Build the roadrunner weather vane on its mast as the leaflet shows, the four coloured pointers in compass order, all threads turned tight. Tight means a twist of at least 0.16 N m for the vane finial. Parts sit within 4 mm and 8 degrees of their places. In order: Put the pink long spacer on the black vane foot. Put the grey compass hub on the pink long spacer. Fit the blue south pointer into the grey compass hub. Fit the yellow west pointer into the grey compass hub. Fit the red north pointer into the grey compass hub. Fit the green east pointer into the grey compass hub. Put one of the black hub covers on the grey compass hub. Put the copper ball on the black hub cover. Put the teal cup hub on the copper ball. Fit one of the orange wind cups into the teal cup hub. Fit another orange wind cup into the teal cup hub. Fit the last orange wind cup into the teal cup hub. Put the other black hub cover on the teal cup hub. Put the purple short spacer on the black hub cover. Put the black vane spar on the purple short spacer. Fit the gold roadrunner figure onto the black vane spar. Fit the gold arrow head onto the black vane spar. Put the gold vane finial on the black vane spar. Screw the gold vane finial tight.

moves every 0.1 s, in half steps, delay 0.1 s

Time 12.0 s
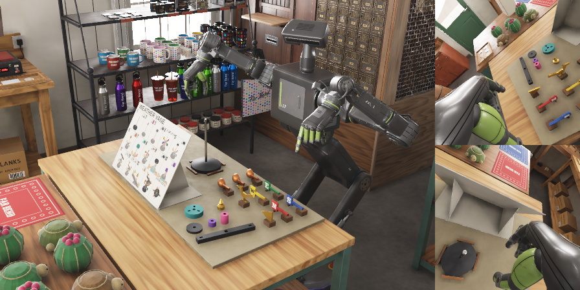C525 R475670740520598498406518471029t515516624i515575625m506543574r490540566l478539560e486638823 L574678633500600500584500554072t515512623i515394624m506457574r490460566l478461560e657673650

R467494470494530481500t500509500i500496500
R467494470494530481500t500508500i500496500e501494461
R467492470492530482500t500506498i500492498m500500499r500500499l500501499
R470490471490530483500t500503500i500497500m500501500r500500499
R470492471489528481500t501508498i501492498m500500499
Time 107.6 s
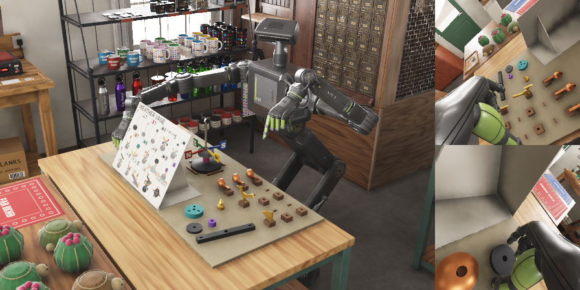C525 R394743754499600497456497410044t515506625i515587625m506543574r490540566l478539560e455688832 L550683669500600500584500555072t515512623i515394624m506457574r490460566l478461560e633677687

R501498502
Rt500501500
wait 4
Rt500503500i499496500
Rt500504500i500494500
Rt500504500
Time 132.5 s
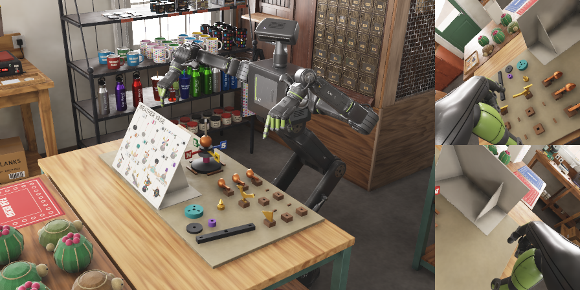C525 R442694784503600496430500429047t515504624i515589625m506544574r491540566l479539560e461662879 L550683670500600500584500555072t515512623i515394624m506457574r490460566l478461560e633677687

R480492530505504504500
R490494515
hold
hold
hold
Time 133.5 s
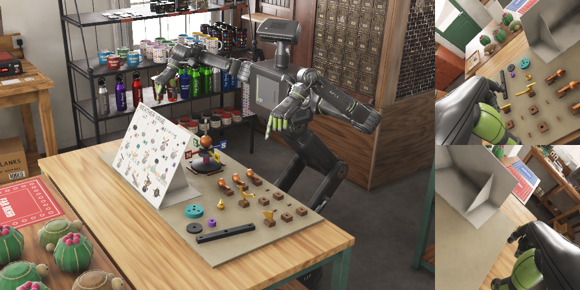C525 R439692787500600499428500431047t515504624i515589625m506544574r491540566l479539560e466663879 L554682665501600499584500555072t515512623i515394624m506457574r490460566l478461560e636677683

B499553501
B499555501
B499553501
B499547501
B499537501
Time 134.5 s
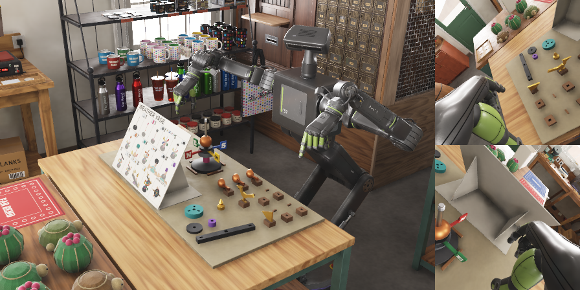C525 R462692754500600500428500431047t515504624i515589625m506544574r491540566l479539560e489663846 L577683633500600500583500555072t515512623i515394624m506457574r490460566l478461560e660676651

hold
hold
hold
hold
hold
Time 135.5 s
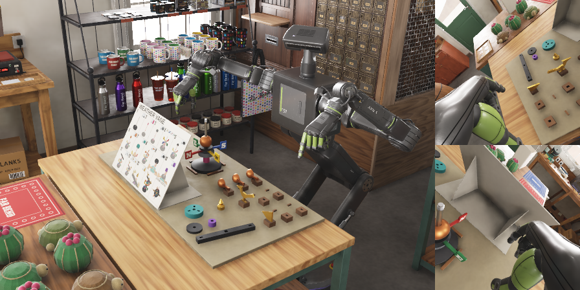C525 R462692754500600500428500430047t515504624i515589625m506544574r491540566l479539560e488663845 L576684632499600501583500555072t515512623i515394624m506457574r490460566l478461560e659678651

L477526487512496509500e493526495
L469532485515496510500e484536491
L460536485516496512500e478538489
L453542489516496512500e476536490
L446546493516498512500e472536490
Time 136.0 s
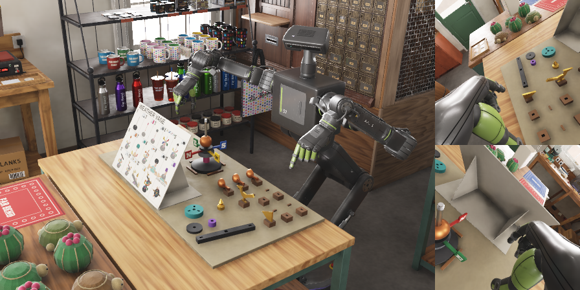C525 R462692754500600500428500430047t515504624i515589625m506544574r491540566l479539560e488663845 L568692629490599514581500558072t515512623i515394624m506457574r490460566l478461560e656685649

L439546497516498512500e466532489
L433544502513500511500e461528487
L432540505511502508500e457528487
L433536511508502507500e459518488
L439532513507502508500e466514491
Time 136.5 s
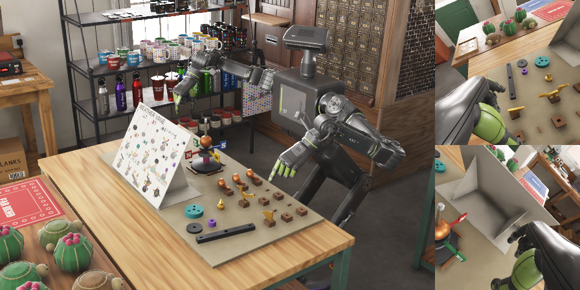C525 R462692754500600500428500430047t515504624i515589625m506544574r491540566l479539560e488663845 L550704629482595527582499558072t515512623i515394624m506457574r490460566l478461560e646693646

L447526515506504506500e468510492
L458518514e471506493
L470512512501502502500e477504495
L481506508e485504497
L493500504501500502500e495500498
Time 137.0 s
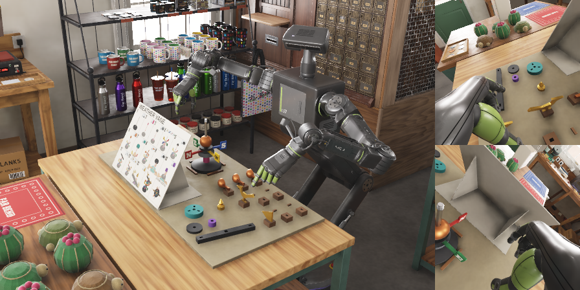C525 R462692754500600500428500430047t515504624i515589625m506544574r491540566l479539560e488663846 L538710633480593531583500556072t515512623i515394624m506457574r490460566l478461560e638696644

L499498503e500498500
hold
hold
hold
hold
hold
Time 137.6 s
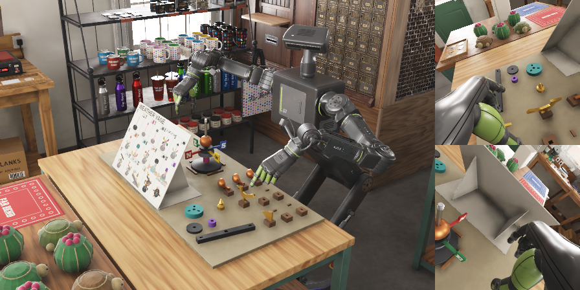C525 R462692754500600500428500430047t515504624i515589625m506544574r491540566l479539560e488663846 L537710633479593531583500556072t515512623i515394624m506457574r490460566l478461560e637696643

L504496503
hold
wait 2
L483502502t500492502i500507502
L462508505t500496501i500504501
L430518506t500482504i500518504m500500498r500500498l501499498
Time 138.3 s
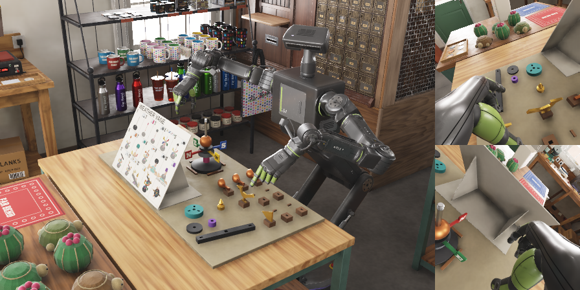C525 R462692754500600500428500430047t515504624i515589625m506544574r491540566l479539560e488663846 L536710633479593531583500556069t515511623i515396624m506457574r490460566l478461560e636696643

L407524505t500495500i500505500m500499500r500501500l500499500
L390530508t500488502i500513502m500500499r500500499l500500499
L386534508t501479500i501521500m500500497r500500497l500500498
L387538507500500500500t500503499i500498499m500500501r500500501l501500500
L387540507t500497500i500503500m500500499r500500499l500500499
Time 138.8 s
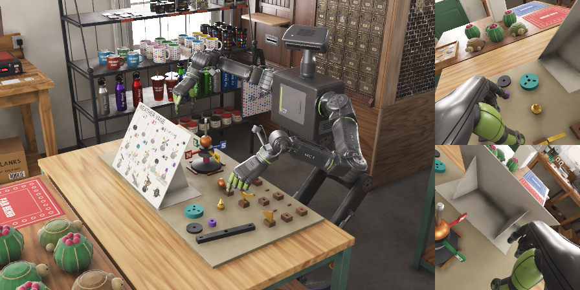C525 R462692754500600500428500430047t515504624i515589625m506544574r491540566l479539560e488663846 L511718634479593532583500555040t515492627i516417628m506456572r490460564l479461558e611704644

L389544506t499504498i499494498m500500502r500500502l500500502
L395548505t500509498i500490498
L413548504
L433542502t500509499i500491499m500500501
L453530501
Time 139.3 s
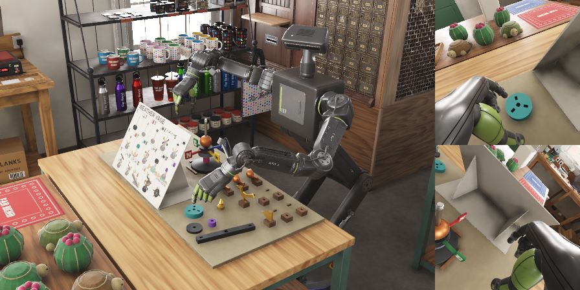C525 R462692754500600500428500431047t515504624i515589625m506544574r491540566l479539560e488663846 L482730636480593532583499555052t515499625i515407626m506456574r490460566l479461560e584705652

L472520499
L490508499
L500500500498500501500
hold
L502498499
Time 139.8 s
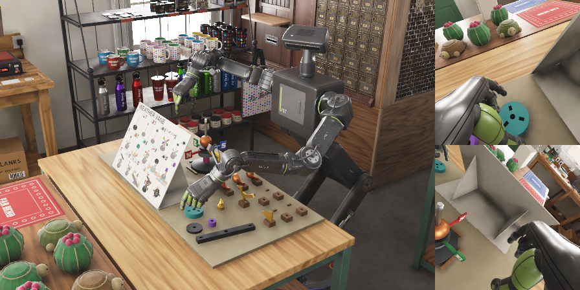C525 R462692754500600500428500430047t515504624i515589625m506544574r491540566l479539560e488663846 L474735636480593531583500555057t515502624i515404625m506456574r490460566l479461560e577705656

hold
hold
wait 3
L504498500
hold
hold
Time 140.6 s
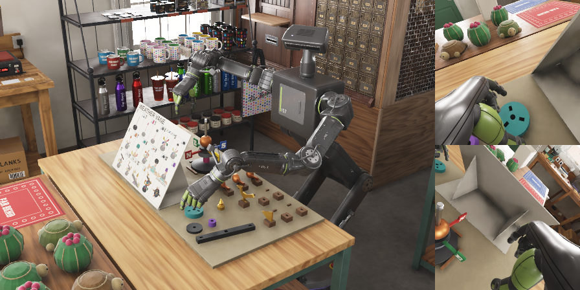C525 R462692754500600500428500430047t515504624i515589625m506544574r491540566l479539560e488663846 L474735636479593531583500555057t515502624i515404625m506456574r490460566l479461560e577705656

hold
L501512502
L501528502t500495500i500506500
L501532502
L501526502t500495500i500506500
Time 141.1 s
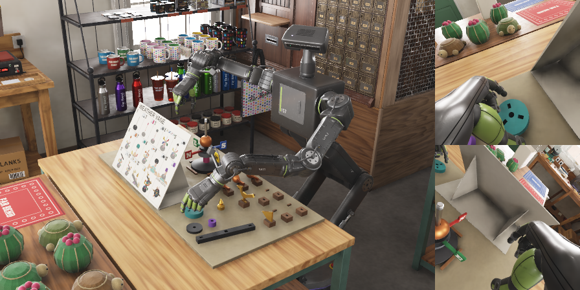C525 R462692754500600500428500430047t515504624i515589625m506544574r491540566l479539560e488663846 L474739636479593531583500555053t515500624i515408625m506456574r490460566l479461560e577706657

L501514502t500495500i500506500
Lt500495500i500506500
Lt500495500i500506500
Lt500495500i500501500
Lt500496500i500505500
Lt501487500i501514500m500500497r500499498l500500498
Lt501479499i502523498r500500497l501500497
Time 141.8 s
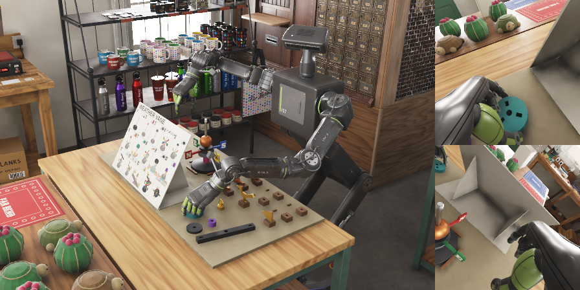C525 R462692754500600500428500430047t515504624i515589625m506544574r491540566l479539560e488663846 L474742637479593531583500555042t515493624i515414625m506456574r490460566l479461560e577708658

Lt501477498i502525497m500500497
Lt501476497m500500497r500500497l501499497
Lm500500497r500500497
Lm500500497r500500497l500500498
L503496501m500500497r500500497l500500498
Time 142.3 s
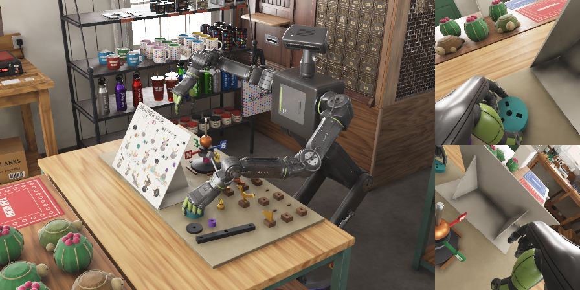C525 R462692754500600500428500430047t515504624i515589625m506544574r491540566l479539560e488663846 L474742637479593531583500555041t515492624i516416625m506456569r490460561l479460555e577708658

L503482501
L503468501m500500497r500499497l500499498
L502462499
L503466501t502476497m500500497l500499498
L503478501m500499498r499499499
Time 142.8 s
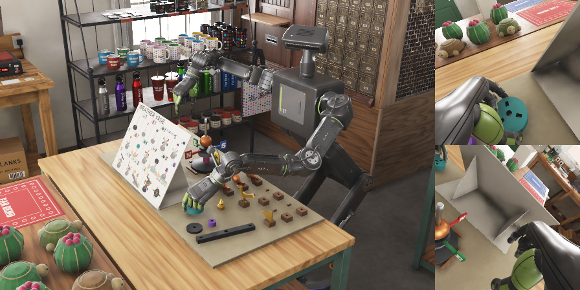C525 R462692754500600500428500430047t515504624i515589625m506544574r491540566l479539560e488663846 L474737636479593531583500555041t515492624i516416625m506456565r491459557l479459552e577706657

hold
hold
Lr500499499
L504494503
L511480508500502500500e510492490
L523460513500506500500
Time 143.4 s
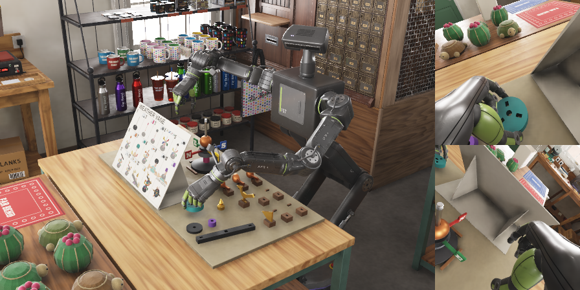C525 R462692754500600500428500430047t515504624i515589625m506544574r491540566l479539560e488663846 L474735637479593531583500555041t515492624i516416625m506455563r490458556l478459551e577705657

L538428523501512502500
L549402532501518502500
L558388539500522500500
L558384544502524499500
L555384550502526499500
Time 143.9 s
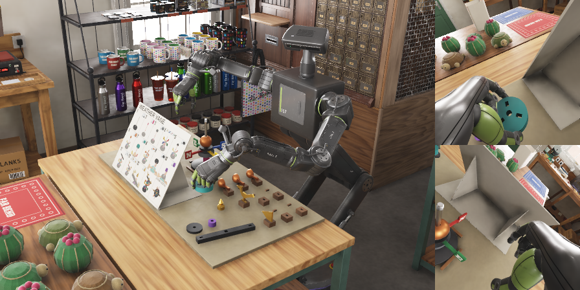C525 R462692754500600500428500430047t515504624i515589625m506544574r491540566l479539560e488663846 L484716643483593533589501545041t515492624i516416625m506455563r490458556l478459551e585700650

L550388559502530499500
L541396575502538499500
L531404590500544500500t503476497r500499500e477456504
L514422609500552500500e456456515
L496440623502556499500
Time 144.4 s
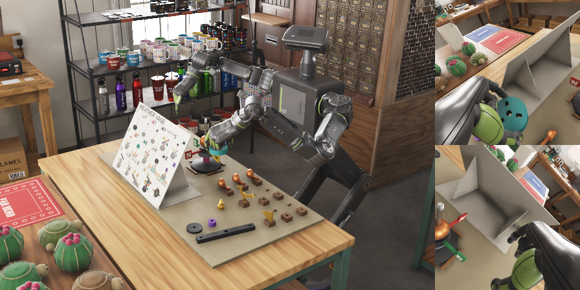C525 R462692754500600500428500430047t515504624i515589625m506544574r491540566l479539560e488663846 L497688661494593537599500516041t515492624i516416625m506455563r490457556l478459551e585690648

L481466629502558499500
L470482633502560499500
L463492632500560500500
L462494630501558502500e425464566
Re500500500 L464496627501556502500e432460571
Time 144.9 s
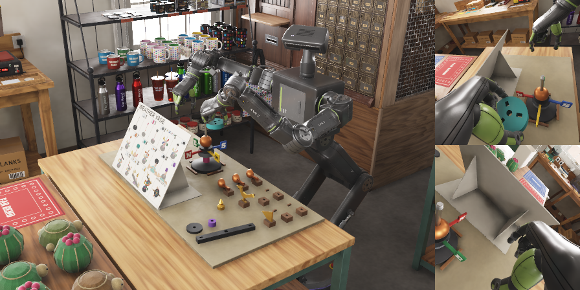C525 R461692754500600500428500431047t515504624i515589625m506544574r491540566l479539560e488663846 L492680695515593534592499462041t516492624i515416625m506455563r490457556l478459551e565683660

Re499502498 L467498618501550502500e432464585
L471506602501544502500e443474584
L480512579501534502500e461470562
L489518547500522500500e483480536
L495518521500510500500e494488515
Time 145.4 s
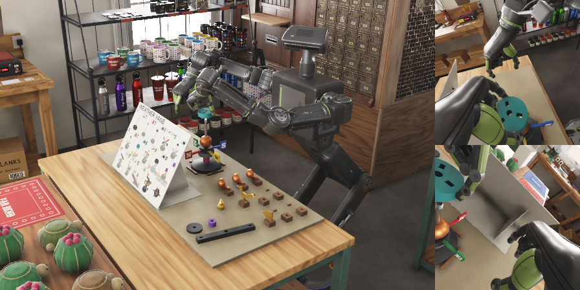C525 R461692754500600500428500431047t515504624i515589625m506544574r491540566l479539560e488663846 L484682725528593525567499426041t516492624i515416625m506455563r490457556l478459551e549674680

L501514506
L503502501501500502500
hold
hold
L504496500
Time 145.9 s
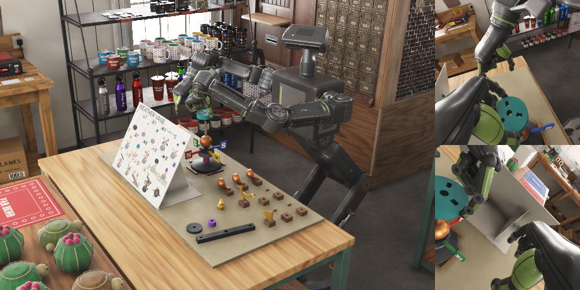C525 R462692754500600500428500430047t515504624i515589625m506544574r491540566l479539560e488662846 L483685728529593523563500422041t516492624i515416625m506455563r490457556l478459551e549673681

L506500499501502502500
L508506498499504503500
L506508499499504503500e503498496
L504508500e503496496
L504506498e503496496
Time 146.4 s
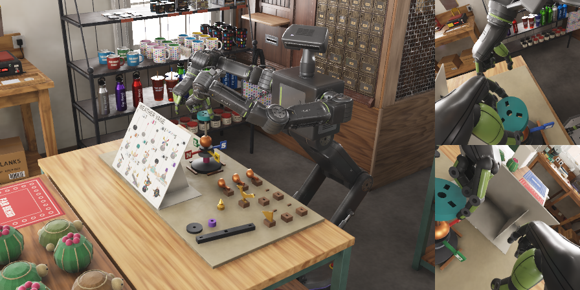C525 R462692754500600500428500431047t515504624i515589625m506544574r491540566l479539560e488663846 L483687728528593523561501421041t516492624i515416625m506455563r490457556l478459551e549673680

L504506500
L504508500t501476497
L504510498
hold
hold
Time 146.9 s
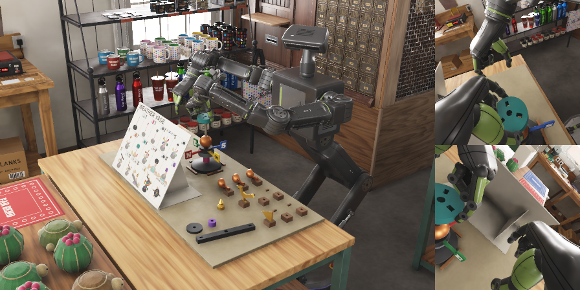C525 R462692754500600500428500430047t515504624i515589625m506544574r491540566l479539560e488662846 L484689728528593523561501421041t516492624i515416625m506455563r490457556l478459551e550674679

hold
hold
L504518500
L504542500
L504562498
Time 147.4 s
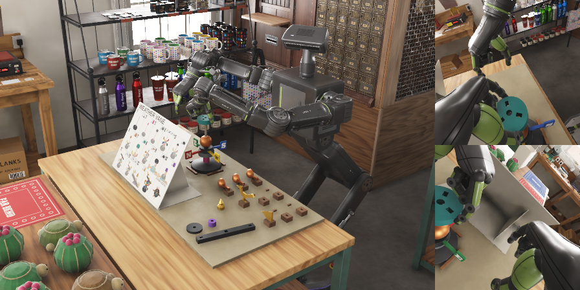C525 R462692754500600500428500430047t515504624i515589625m506544574r491540566l479539560e488662846 L484692728528593523561501421041t517491624i516416625m506455563r490457556l478459551e550675679

L501576497t498477497
L501564497
L501540497498500501500t498483499i501518498
L502518499t499494500i500506500
Lt500501500i500499500
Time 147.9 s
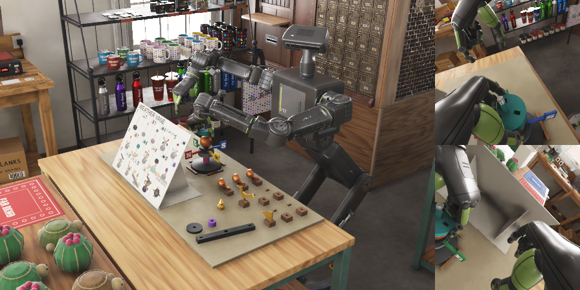C525 R462692754500600500428500430047t515504624i515589625m506544574r491540566l479539560e488663846 L484707728528593522561500421041t517492624i516417625m506455563r490457556l478459551e552685677

L501498497t501503500i500497500
Lt500504500i500495500
Lt499506500i500493500m500501505r500502503l500500503
Lt498504500i499495500m500502507r500503504l500501503
Lt498502500m500502507r500502507l501502506
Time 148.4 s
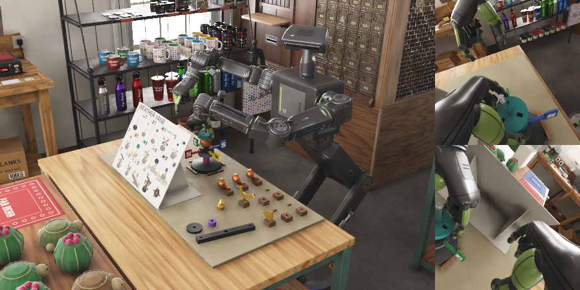C525 R462692754500600500428500430047t515504624i515589625m506544574r491540566l479539560e488662846 L483707727528593522561500421050t517498625i516409626m506456566r490458558l478459553e552686677

Lt499500500m500500506
Lt499499500m500499504r500500504l500500503
Lm500499503l500500502
Lr500500502
hold
Rt500507500i500493500 L504494498t500495500i500504500l500500501
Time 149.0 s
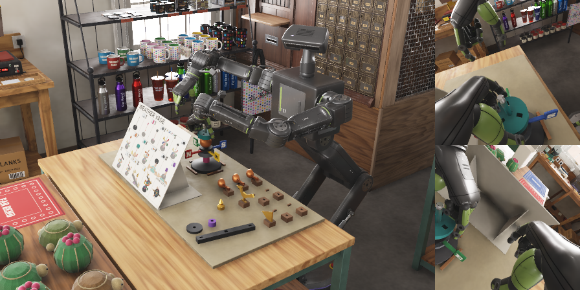C525 R462692754500600500428500430047t515504624i515589625m506544574r491540566l479539560e488662846 L484707728528593522561500421051t515498624i515408626m506456574r490460565l479461559e552686677

Rt500513500i500487500 L499480494
Rt500512500i500487500 L496466484500498500500i500504500
Rt500511500i500488500 L501460465499490503500t500496500i500504500
R506496499t500509500i500488500 L511456441497482504500t500498500i500502500e525474459
R524492494t500508500i500489500 L524452414496472505500t501490500i501509500m500500498r500500499l501500499
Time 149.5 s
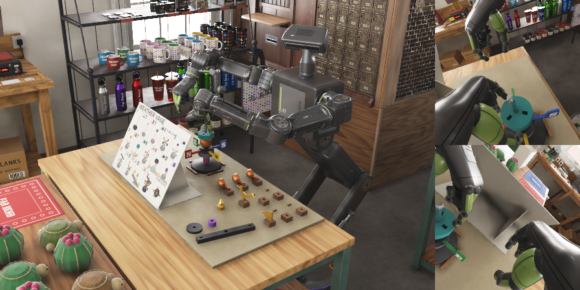C525 R461692754500600500428500431024t515519624i515573625m506544574r491540566l479539560e488662846 L483701722526594523565500424042t515492624i515414626m506456574r490460566l478461560e552682676

R548488488500502500500t500509500i500495500 L536448398492466507500t500497500i500504500m500500499r499500500l501500500
R580482475499504498500t501500500i500498500 L546448393490460508500t501489499i501511499m500500498r500500498l500500498
R604480466499506498500t501506499i501492498m500500499r499500499l500500499e492466468 L553452393492458507500t500504500i500497500m500500501r500500501l500500501
R617480456497508499500t500501500i500498500m500499500r499500500l500499500e490454448 L559456395489458506500
R621482446497508499500t501509498i501493498m500500499r500500499l500500499e488448427 L567460397489458506500t499507500
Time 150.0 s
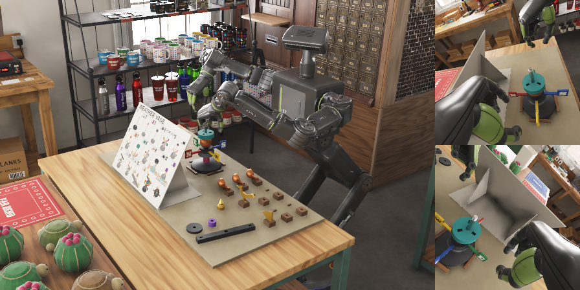C525 R480689748501600499426500433010t515527624i516562624m506544574r490540566l479539559e487659841 L493688695512597523587500451033t516486624i516420625m506456573r490460565l479461559e570677656

R618488436499506498500t499501501i499503501m500500501r500500501l500500501e490444403 L574466402489458504500m500500501
R612492425498508496500t500504499i500497499m499500500r500500499l500501500e497440386 L580468404488458502500
R605506417496508497500t499497501i499504501m500500501r500500501l500500501e505446372 L583470407488456502500
R599520414496508497500t500499501 L585472410489456501500
R586542415t500498501 L586474412488458500500
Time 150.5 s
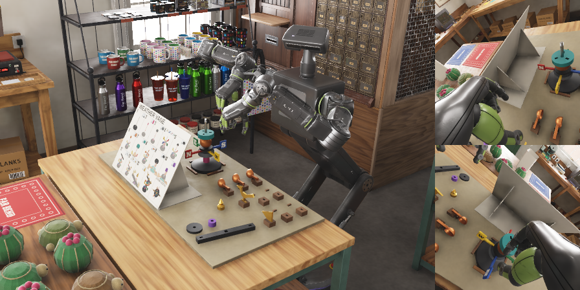C525 R510688729502600497421499438007t515531624i515562625m506543574r490540566l478539560e486644815 L513680668501599515599501490039t515491624i515416626m506456574r490460566l479461560e596673643

R573564417497506499500 L586474412487458498500
R560584422497506499500 L581476415486458496500
R549596428496504497500e525534386 L576476422489460497500
R540604435496504497500e523546401 L565478435491466496500
R531606440497504499500e524556410 L552482449491474496500
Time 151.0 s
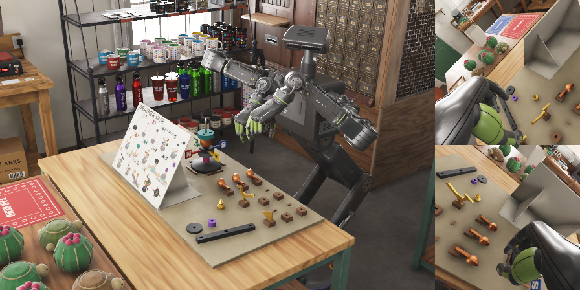C525 R528709707503600495418500442009t515530625i515563625m506544574r490540567l478539560e492645780 L534674644498600504596500528039t515491624i515416626m506456574r490460566l479461560e617671640

R522596449e523558426 L535488465494482497500
R516580459498502501500e519550444 L521492480496488497500
R512558473 L510494492
R507536485e505538477
R502516495e498526492
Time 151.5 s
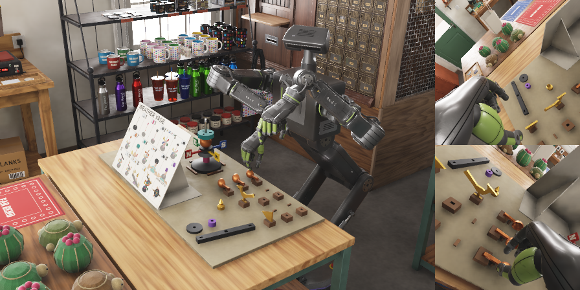C525 R533731695504600495417500444009t515530625i515563625m506544574r490540567l478539560e497659761 L541672636500600500592500540039t515491624i515416626m506456574r490460566l479461560e623669640

hold
hold
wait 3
L498498505
hold
hold
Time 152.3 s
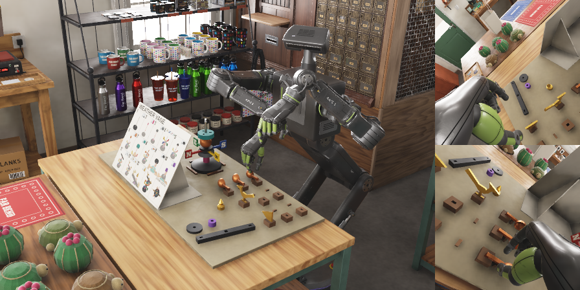C525 R533733694504600494417500444009t515530625i515563625m506544574r490540567l478539560e497662760 L541672636500600500592500540039t515491624i515416626m506456574r490460566l479461560e623669640

R501498502 L500498504
hold
hold
R501514502e493528499
R501530502t500506500i500496501e493550495
R499534503e494546497
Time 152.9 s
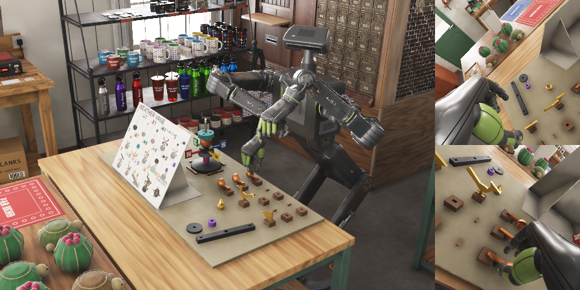C525 R534735694504600495417500444009t515530625i515563625m506544574r490540567l478539560e497664760 L541672636500600500592500540039t515491624i515416626m506456574r490460566l479461560e623670640

R499528503t500506500i501494500e496538497
R502516504t500506500i501492500e497526499
R502504504t500505500
R502502504499498498500t501504499i501494498m500500499r500500499l500500499
Rt501507497i502492496m500500497r500500497l501500498
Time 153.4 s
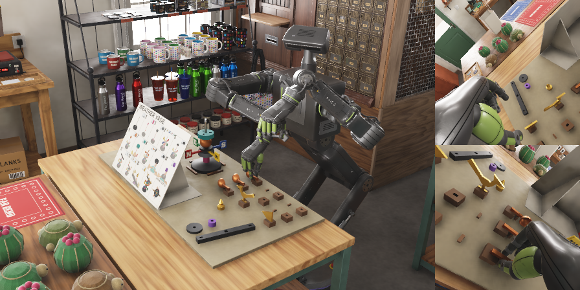C525 R533739694503600494417499444000t515537625i516558627m506544574r490540567l478539560e496672760 L541672636500600500592500540039t515491624i515416626m506456574r490460566l479461560e623670640

Rt501513496i502486495l501500497
R502500504t501514496i502486496m500500497r500500497e498514501
R502488504t501514496i502486496m500500497r500500497l501500497e500506500
R500474504t502515496i503484495m500500497r500500497e497494504
R500466504
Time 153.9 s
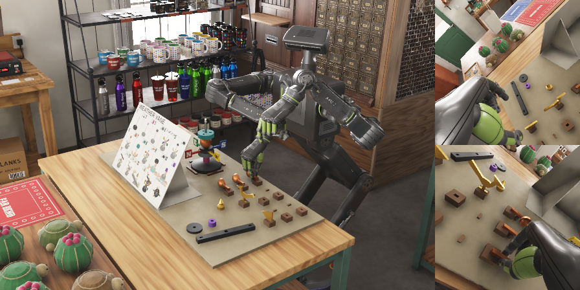C525 R533738694504600494417500444000t515538625i516556626m506544570r490540562l479539556e495674761 L541672636500600500592500540039t515491624i515416626m506456574r490460566l479461560e623670640

R502468504t502515495m500500497r500500497l500500498
R501480502
R501492502m500500497r500501497l500500498
hold
Rm500500497l500501498
R499494503m500501498r499501499
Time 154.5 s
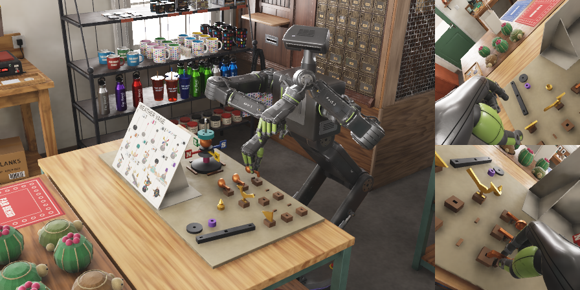C525 R534733694504600494418500443000t515539625i517556627m506544565r490541558l479539553e495671761 L541672636500600500592500540039t515491624i515416626m506456574r490460566l479461560e623670640

R493482499501494502500
R485466497501488502500
R468440492501476502500t503515495m500501499r500501499l500501499
R454416491501466502500
R440402490501454502500e469452569
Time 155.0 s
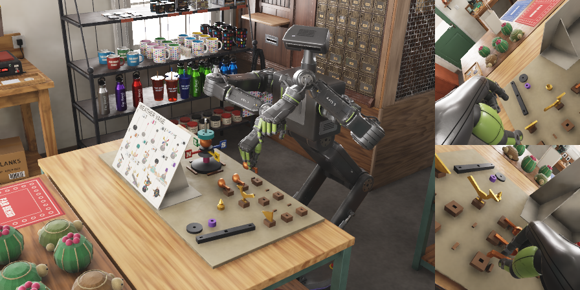C525 R530726693504600495424500436000t515539625i517556627m506545563r490542557l478541551e492667765 L541672636500600500592500540039t515491624i515416626m506456574r490460566l479461560e623669640

R434400493501444502500
R428408498499436503500
R426424506499432503500
R425446513497430504500
R429468520497428504500
